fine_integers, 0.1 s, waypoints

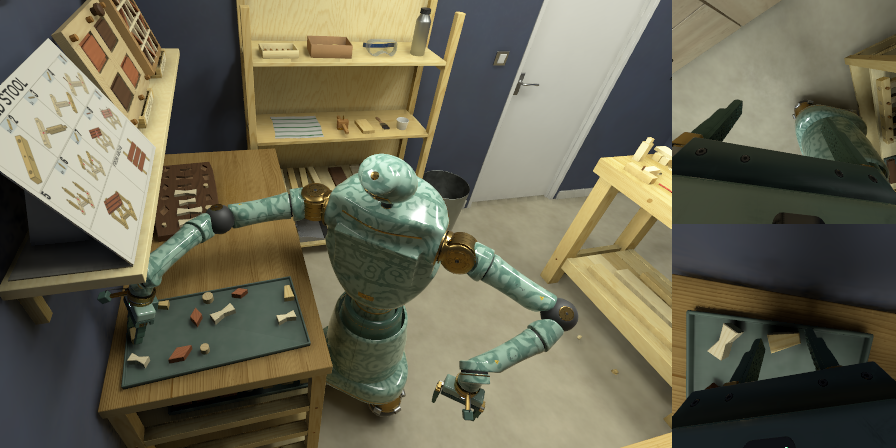R 671 -511 894, 31 -16 -94, -46 -89 0, 57. L 348 383 701, 0 0 -100, 0 -100 0, 110. Base. Camera 1039 207 1869, -71 -28 -64, -43 90 8
67097,-51125,89398,29290,-7118,5193,5673,34789,38276,70115,-31415,-15,19,11000,0,0,0

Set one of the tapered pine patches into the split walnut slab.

67106,-51199,89476,29289,-7224,5124,1673,34783,38341,70177,-31415,-15,9,11000,-6,9,-4
